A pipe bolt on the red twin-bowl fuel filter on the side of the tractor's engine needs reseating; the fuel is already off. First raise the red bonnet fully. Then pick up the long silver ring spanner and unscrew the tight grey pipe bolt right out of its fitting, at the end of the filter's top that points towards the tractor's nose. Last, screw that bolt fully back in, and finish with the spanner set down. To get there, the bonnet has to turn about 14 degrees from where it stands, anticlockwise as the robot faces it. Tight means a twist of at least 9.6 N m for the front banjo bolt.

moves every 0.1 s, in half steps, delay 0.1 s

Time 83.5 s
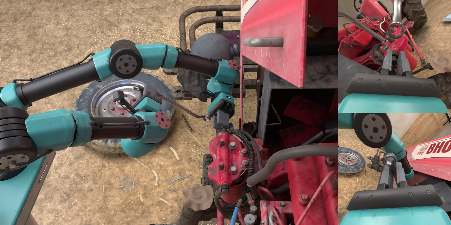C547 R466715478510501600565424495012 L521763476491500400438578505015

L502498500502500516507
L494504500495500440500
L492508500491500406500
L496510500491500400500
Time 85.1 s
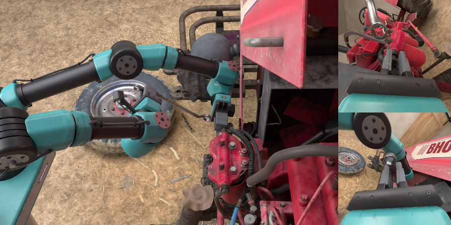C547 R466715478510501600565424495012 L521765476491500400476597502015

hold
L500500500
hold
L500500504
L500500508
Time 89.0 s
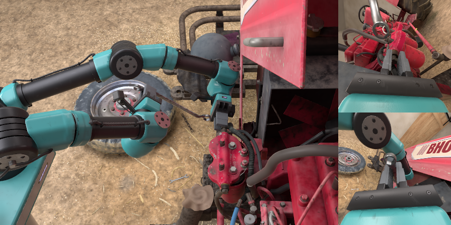C547 R466715478509501600565424495012 L521765475492500400474597502015

R500500500
hold
L500500498
hold
L500502498500500490500
L500504498497500462500
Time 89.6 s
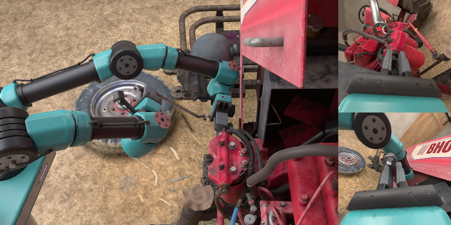C547 R466715478509501600565424495012 L521765475492500400474597502015

L500506498495500438500
L500508498493500428500
L500506498495500446510
L498500500502500516507
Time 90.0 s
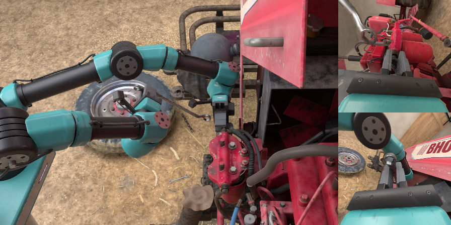C547 R466715478510501600565424495012 L521766475492500400513599499015

L498492502507500578500
L500490502509500602500
L502488500509500602500
L504490500509500602500
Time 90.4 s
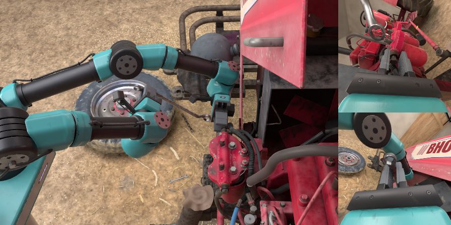C547 R466715478510501600565424495012 L521765476492500400474597502022

L508490500509500602500
L506494500505498564477
L498500498498498486500
L494506500493500426500
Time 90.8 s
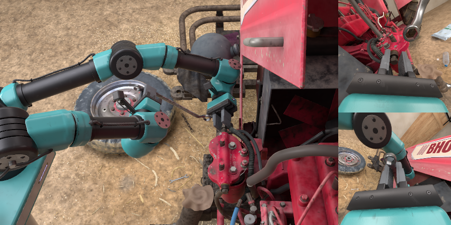C547 R466715478510501600565424495012 L522763475492500400421561507022

L494510500491500402500
L496510500490500396500
L498512500492500396500
L500512500490500396500
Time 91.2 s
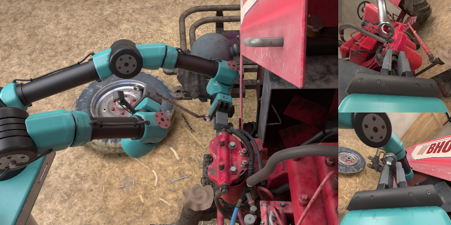C547 R466715478510501600565424495012 L521764475492500400473596502015

L500508500495500442510
L500498500502500524507
L500490500507500582500
L502488500509500600500
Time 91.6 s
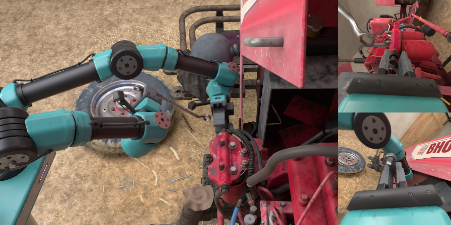C547 R466715478510501600565424495012 L521766475492500400508600499022

L504488500509500602500
L506490500510500604500
L508492500509500602477
L504496498505500550500
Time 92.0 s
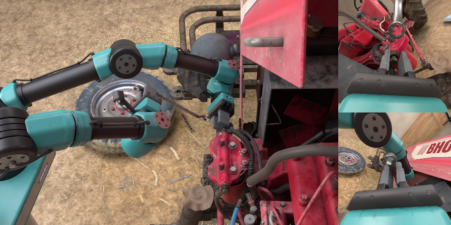C547 R466715478510501600565424495012 L521763476492500400437578505022

L498502498498500468500
L494506498493500416500
L494508500491500402500
L494510500491500398500
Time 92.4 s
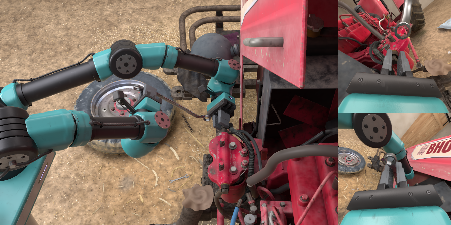C547 R466715478509501600565424495012 L521763476492500400442582505015

L496512500490500396500
L498512498490502396510
L500506498497502458507
L500496498505500540500
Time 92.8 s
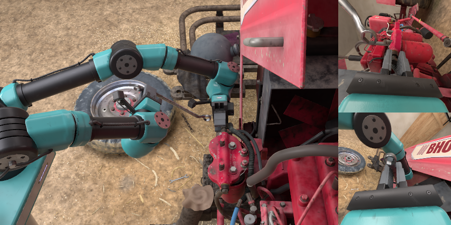C547 R466715478510501600565424495012 L521766476492500400516599499017

L500490500507500590500
L502490500507500602500
L504490500509500602500
L506488500509500602500
